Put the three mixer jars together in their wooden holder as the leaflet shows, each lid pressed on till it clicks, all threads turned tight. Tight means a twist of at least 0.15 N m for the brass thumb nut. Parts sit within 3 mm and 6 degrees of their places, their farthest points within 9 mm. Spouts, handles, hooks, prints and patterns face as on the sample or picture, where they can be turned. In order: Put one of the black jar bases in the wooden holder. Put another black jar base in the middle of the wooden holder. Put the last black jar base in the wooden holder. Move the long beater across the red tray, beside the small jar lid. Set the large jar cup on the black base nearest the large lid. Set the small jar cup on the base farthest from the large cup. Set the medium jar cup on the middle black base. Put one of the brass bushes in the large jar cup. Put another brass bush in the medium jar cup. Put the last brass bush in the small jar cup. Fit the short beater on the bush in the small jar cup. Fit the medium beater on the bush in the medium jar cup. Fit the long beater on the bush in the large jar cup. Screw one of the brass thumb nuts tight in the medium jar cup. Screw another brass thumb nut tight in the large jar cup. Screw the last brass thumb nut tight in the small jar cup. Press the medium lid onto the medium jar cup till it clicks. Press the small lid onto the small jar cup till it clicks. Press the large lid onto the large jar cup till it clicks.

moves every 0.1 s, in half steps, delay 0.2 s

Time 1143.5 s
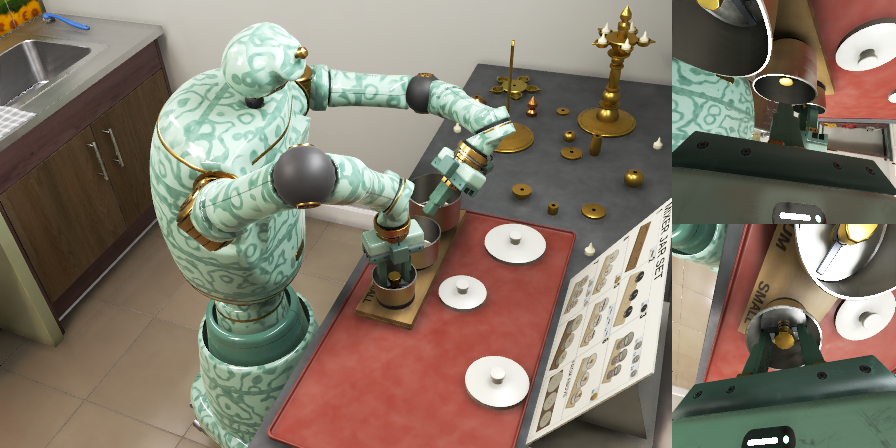C539 R508743501500600500592500539036e475645453 L527725531437572470543500410000e534701613

R500500502500390500500
R500500502500388500500
R498500500500388500500
R498500500500388500500
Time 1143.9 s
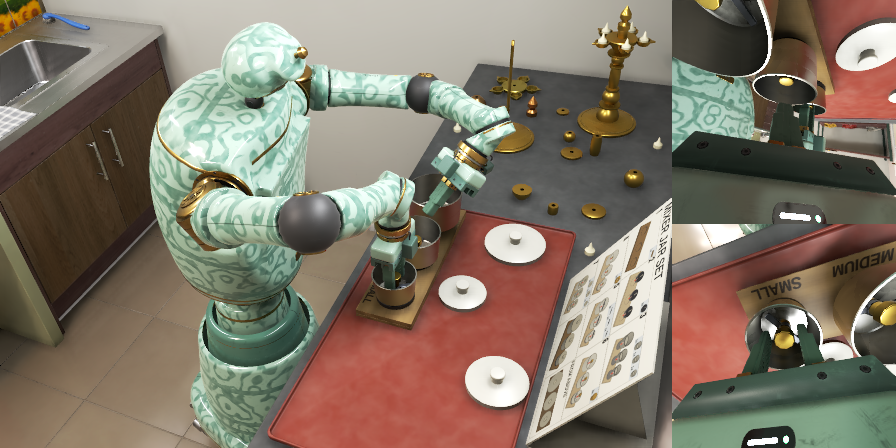C539 R508743501500600500537500593036e476657444 L527725531437572470543500410000e534700613

R498498502500390500500
R500498502500390502500
R500500500502388502500
R500500500502386502500
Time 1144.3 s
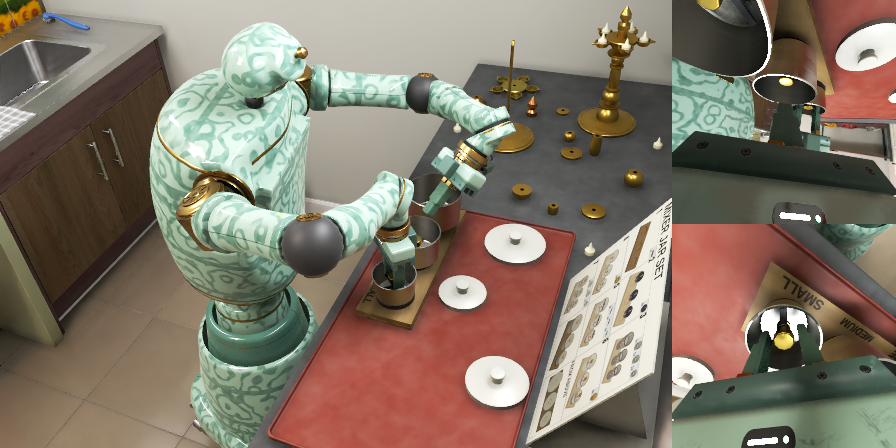C539 R508743501500600500458500591036e476664441 L527725531437572470543500410000e534700613

R498500500500386500500
R498500502500388500500
R498500502502388500500
R500500502502390500500
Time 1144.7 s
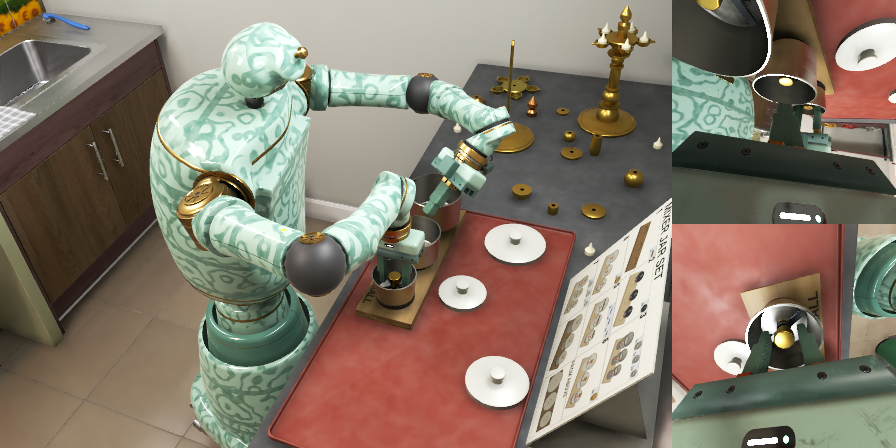C539 R508743501500600500405500532036e476671438 L527725531437572470543500410000e534700613

R498500500500388500500
R498500502500388500500
R498498502502388500500
R500498500502388500500
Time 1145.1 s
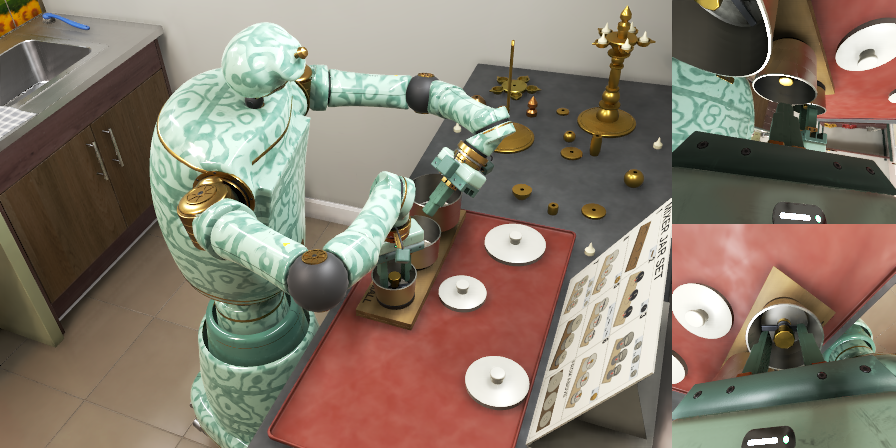C539 R508743501500600500411500454036e477678437 L527725531437572470543500410000e534700613

R500500500500388500500
R500500502500388500500
R500500502500390500500
R500498500502388500500
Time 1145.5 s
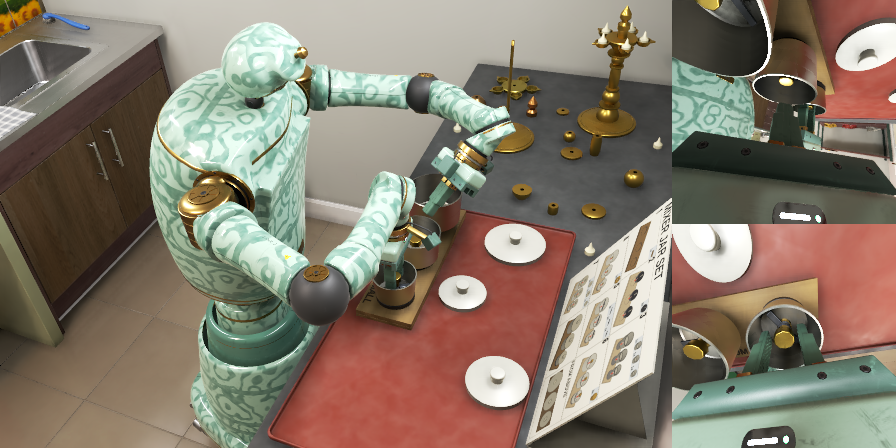C539 R508743501500600500472500404036e477685436 L527725531437572470543500410000e534700613

R498498500502388500500
R498500500502388500500
R498500502500388500500
R500500502500388500500
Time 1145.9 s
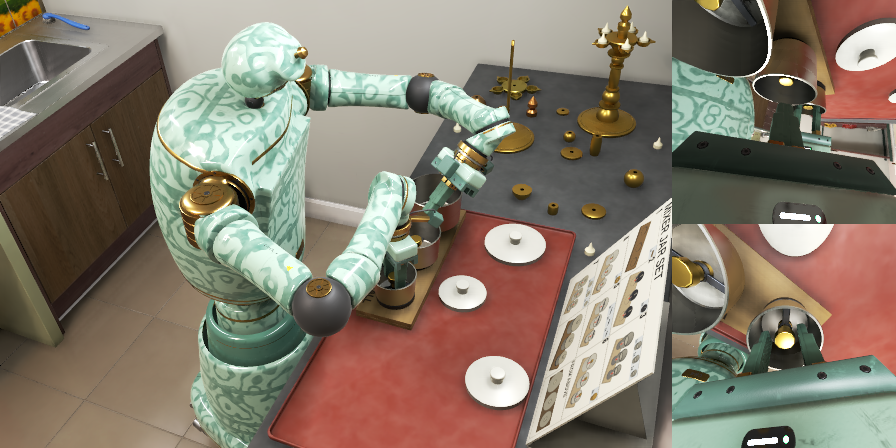C539 R508743501500600500550500413036e477692436 L527725531437572470543500410000e534700613

R500500502500388500500
R500500500502398500500
R498500500500434500500
R498500500500474500500
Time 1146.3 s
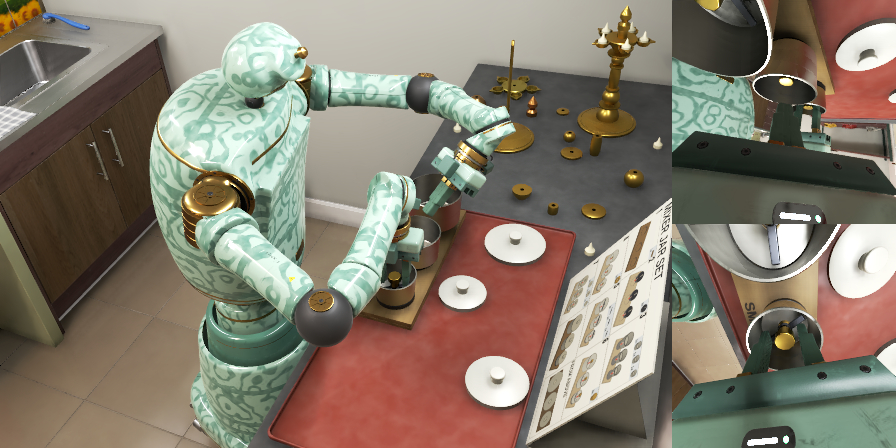C539 R508743501500600500599500486036e477700437 L527725531437572470543500410000e534700613

hold
R500498500500502500464
hold
R498500500500500500500
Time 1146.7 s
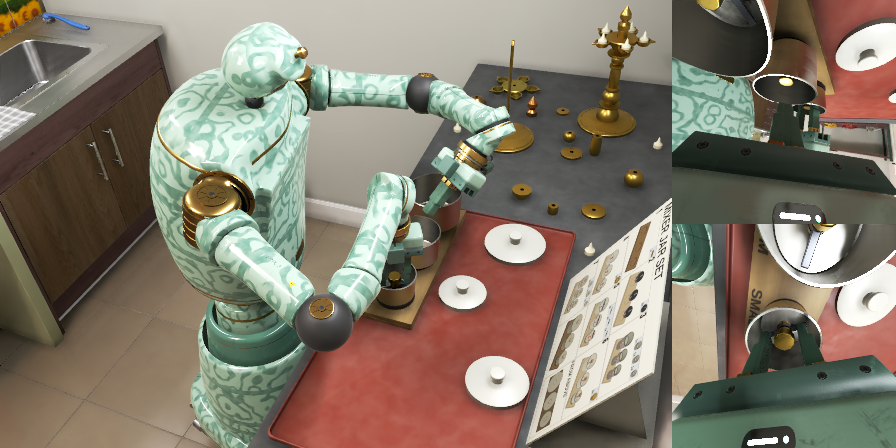C539 R508743501500600500600500506036e477701437 L527725531437572470543500410000e534700613

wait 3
R498502500
R498506500500508500500
R498506500500546500500
R498506500500588500500
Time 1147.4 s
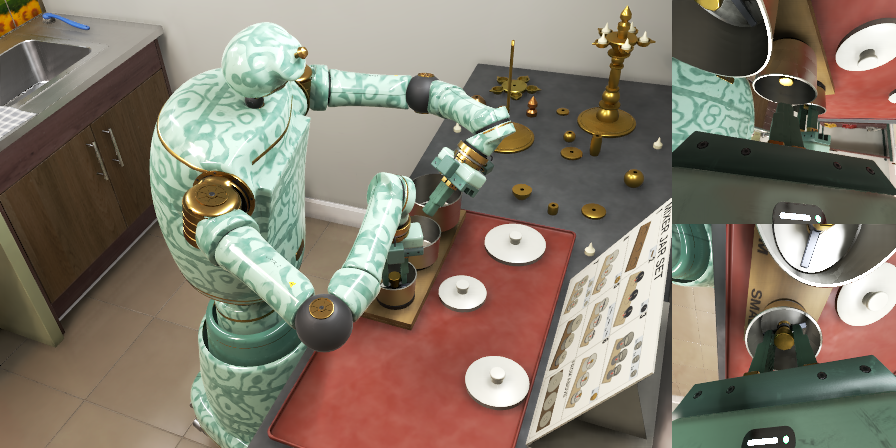C539 R508743501500600500600500506025e476701437 L527725531437572470543500410000e534700613

R498506500500612500500
R498506500498618500500
R498506500498618502500
R496506499498618502500
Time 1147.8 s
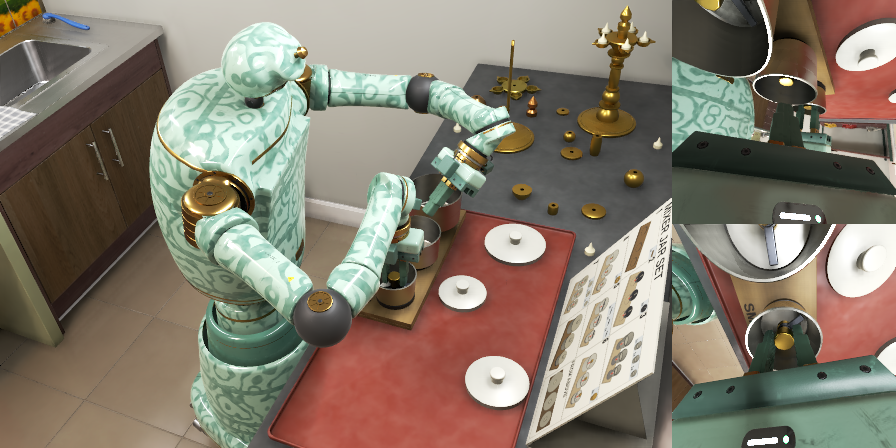C539 R508743501500600501590500456025e476697436 L527725531437572470543500410000e534701613

R496506501500616500500
R496506501500616500500
R496506501498618500500
R498506502498616500500
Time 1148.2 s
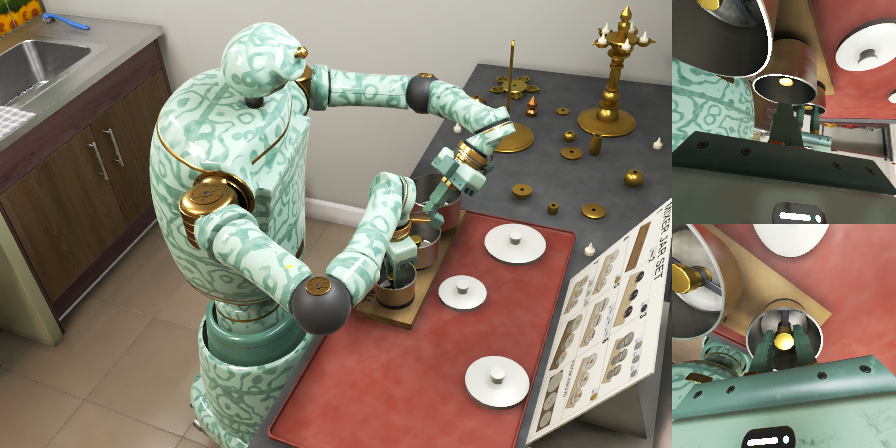C539 R508744501500600500528500404025e477689436 L527725531437572470543500410000e534701613

R498506502498616500500
R498506500500618500500
R498506502500618500500
R498506502500618500500
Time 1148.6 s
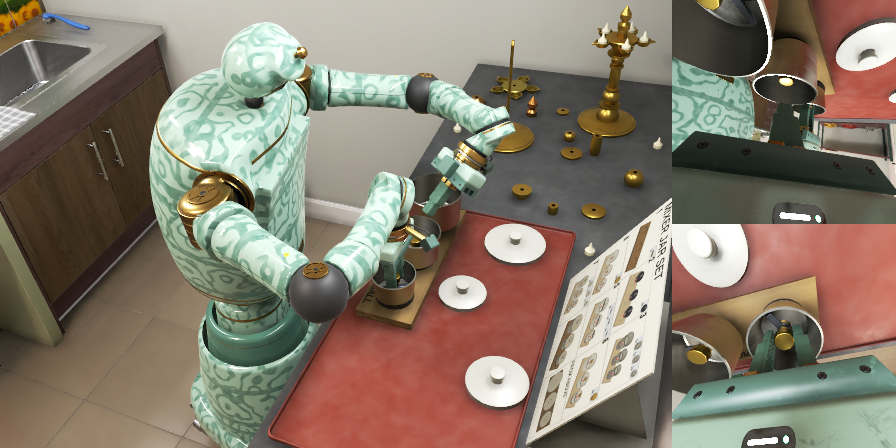C539 R508744501501600500448500415025e476682436 L527725531437572470543500410000e534701613

R498506502500618500500
R500506502500618500500
R500506502500616502500
R500504500498616500500
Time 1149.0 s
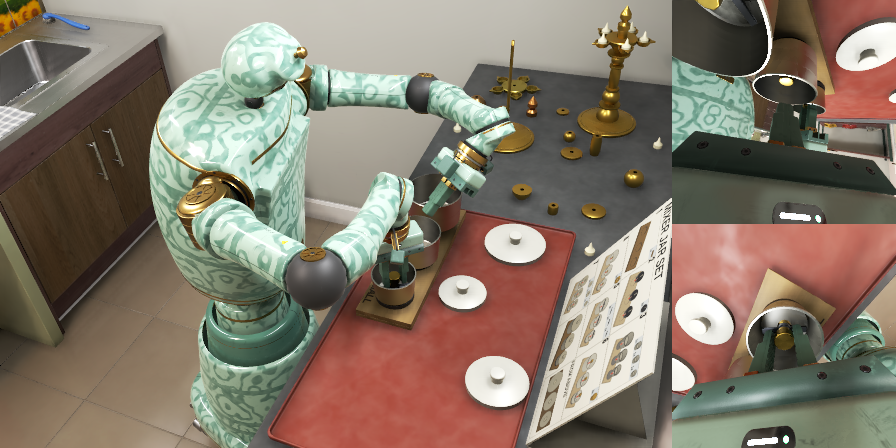C539 R508744501501600500402501482025e476676437 L527725531437572470543500410000e534701613

R500504500498618500500
R500504500498616500500
R500504500498616500500
R500504498498616500500
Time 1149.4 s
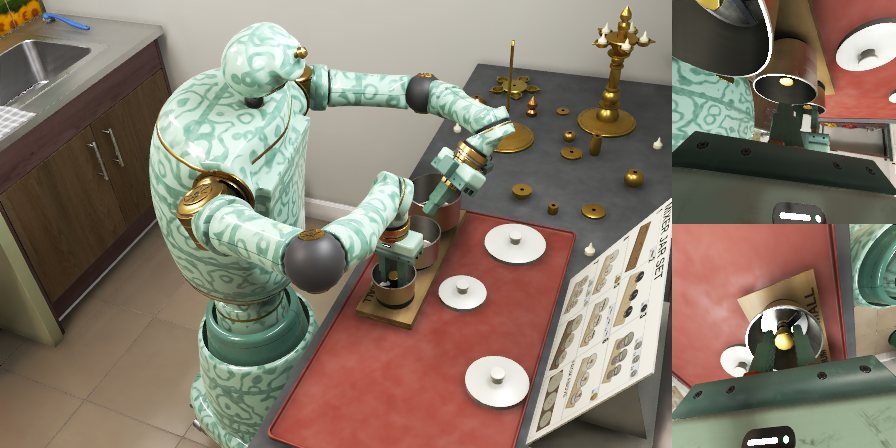C539 R508744501500600500420500561025e476669439 L527725531437572470543500410000e534701613

R502504498498618498500
R502504498498618498500
R500504498498616500500
R500504498498618500500
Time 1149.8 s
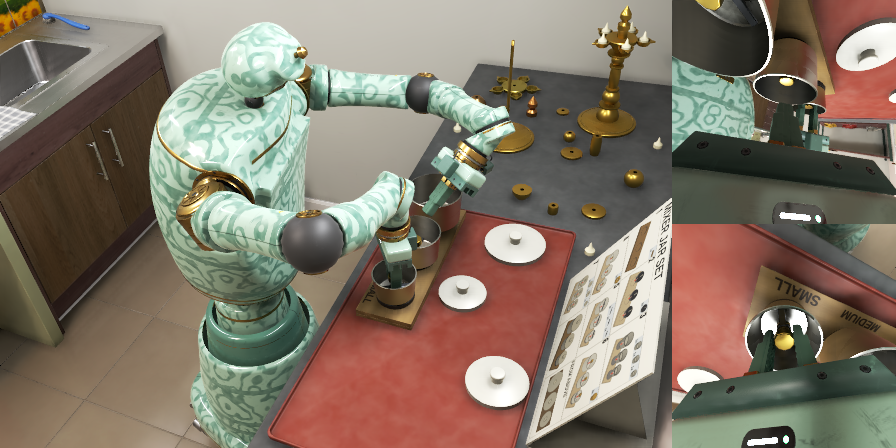C539 R508744501500600500491499600025e476662442 L527725531437572470543500410000e534700613

R500504498498618500500
R500504498498618500500
R499504496498616500500e501466529
R499504496498610500500
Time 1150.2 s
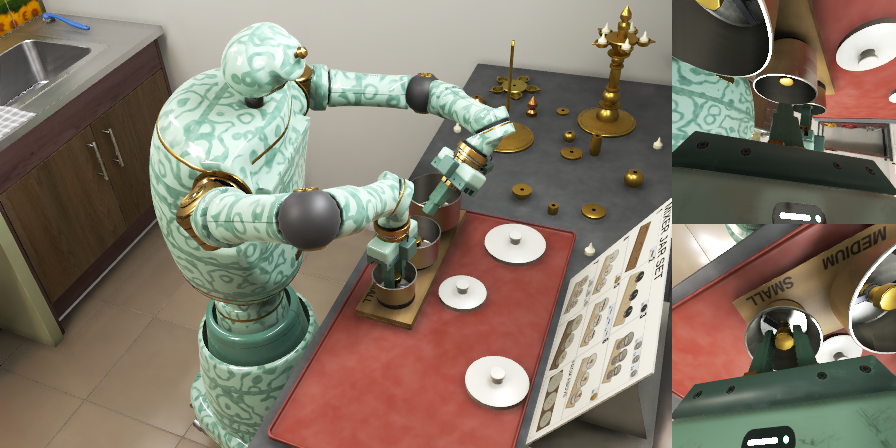C539 R508744501500600501568499573025e476654446 L527725531437572470543500410000e534700613

R498504498498572502500
R498504498498530502500
hold
hold
